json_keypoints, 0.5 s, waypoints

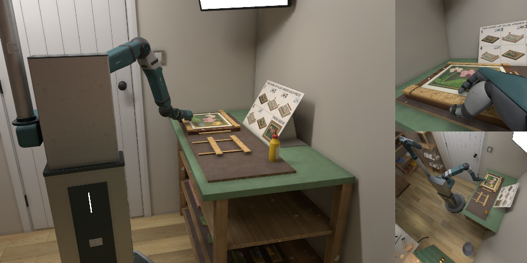R 493 -525 47, 73 -15 -67, -10 -99 12, 21, tips 14 22 124, 15 70 125, 7 44 64. Base. Camera -1179 -111 562, 91 -27 -32, -29 -96 -1
{"arm": {"points": [405.4, -507.6, 127.4, 495.1, -505.3, 45.1, 491.2, -545.5, 49.8], "thumb": [14.4, 21.5, 124.4], "index": [15.0, 69.9, 125.5], "middle": [6.7, 44.4, 63.5]}, "base": [0.0, 0.0, 0.000]}

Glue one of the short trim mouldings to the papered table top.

{"arm": {"points": [400.3, -509.0, 146.4, 488.3, -505.0, 61.7, 484.0, -551.0, 67.8], "thumb": [15.4, 17.5, 124.4], "index": [15.0, 75.0, 125.5], "middle": [5.7, 43.8, 74.3]}, "base": [0.2, 0.0, 0.000]}
